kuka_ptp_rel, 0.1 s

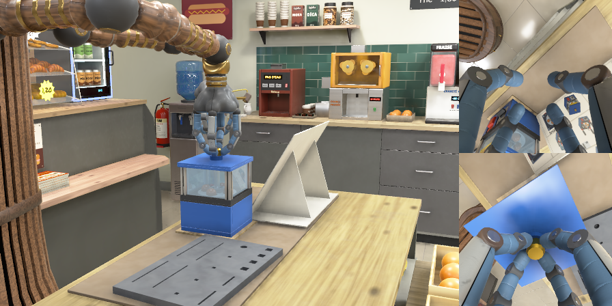R joints 30 91 -101 104 88 -79 166, 646 -50 243, -1 0 -100, -4 -100 0, 21, tips 0 -20 178, 20 2 178, -3 21 178, -21 -2 178. L joints 58 87 -96 120 84 -86 -44, 585 254 259, 0 0 -100, 28 96 0, 56, tips 0 38 179, 38 0 179, 0 -38 179, -38 0 179. Torso joints 511. Base. Camera 890 -1460 493, -14 97 -18, 99 14 -1

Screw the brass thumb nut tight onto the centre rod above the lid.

R: GRIP(7.0)
R: SET_thumb({thumb_x 0.0, thumb_y -10.1, thumb_z 6.2})
R: SET_index({index_x 15.1, index_y -0.2, index_z 10.1})
R: SET_middle({middle_x -0.9, middle_y 14.9, middle_z 10.0})
R: SET_ring({ring_x -15.0, ring_y 0.0, ring_z 11.0})
L: GRIP(55.9)
